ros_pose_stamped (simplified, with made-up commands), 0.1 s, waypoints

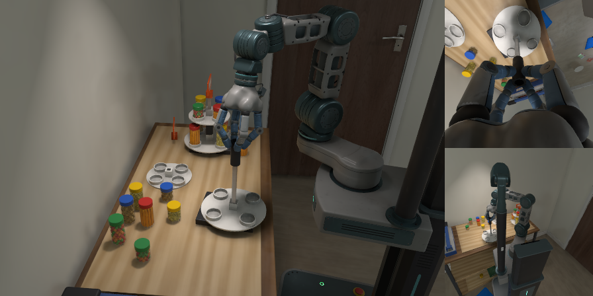R 403 169 264, 6 25 -97, -42 89 20, 22, tips 0 -21 156, 21 0 156, 0 20 157, -20 0 156. Base. Camera 200 1084 806, 22 -83 -51, -96 -26 2
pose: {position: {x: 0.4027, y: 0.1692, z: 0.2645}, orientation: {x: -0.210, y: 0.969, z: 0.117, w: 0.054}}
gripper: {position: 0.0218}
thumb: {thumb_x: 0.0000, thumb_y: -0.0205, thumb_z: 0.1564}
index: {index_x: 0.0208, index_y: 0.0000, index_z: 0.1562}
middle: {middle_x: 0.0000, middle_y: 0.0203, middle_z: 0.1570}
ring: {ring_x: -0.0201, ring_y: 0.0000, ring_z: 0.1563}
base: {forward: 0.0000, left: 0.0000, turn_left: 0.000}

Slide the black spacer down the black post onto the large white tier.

pose: {position: {x: 0.4028, y: 0.1693, z: 0.2324}, orientation: {x: -0.209, y: 0.969, z: 0.119, w: 0.060}}
gripper: {position: 0.0076}
thumb: {thumb_x: 0.0000, thumb_y: -0.0110, thumb_z: 0.1524}
index: {index_x: 0.0089, index_y: -0.0020, index_z: 0.1503}
middle: {middle_x: 0.0000, middle_y: 0.0072, middle_z: 0.1507}
ring: {ring_x: -0.0081, ring_y: -0.0020, ring_z: 0.1504}
base: {forward: 0.0001, left: 0.0000, turn_left: 0.001}
